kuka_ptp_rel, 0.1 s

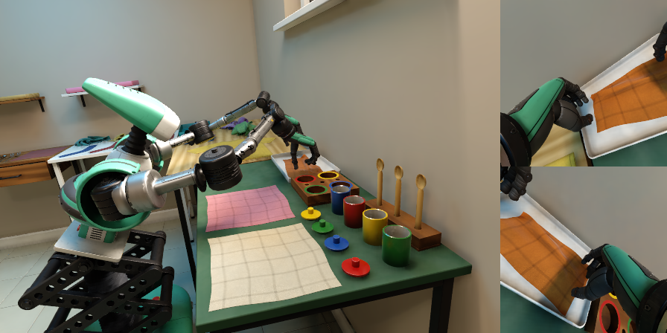R joints 128 16 -84 69 65 -76 53, 752 -14 831, 5 1 -100, 100 3 5, 41, tips 15 11 126, 19 84 128, 5 49 107, -11 51 110, -26 58 105. L joints 123 32 -69 67 66 -81 30, 772 181 865, 0 0 -100, -100 5 0, 25, tips 15 -27 124, 21 -66 125, 4 -67 125, -12 -67 121, -28 -69 110. Torso joints 29. Base. Camera 376 -1005 1189, 16 94 -31, 97 -20 -11

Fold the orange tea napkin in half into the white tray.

R: GRIP(67.1)
R: SET_middle({middle_x -0.3, middle_y 3.5, middle_z -1.6})
R: SET_ring({ring_x 0.7, ring_y 1.8, ring_z -7.3})
R: SET_little({little_x -1.6, little_y 1.4, little_z -12.6})
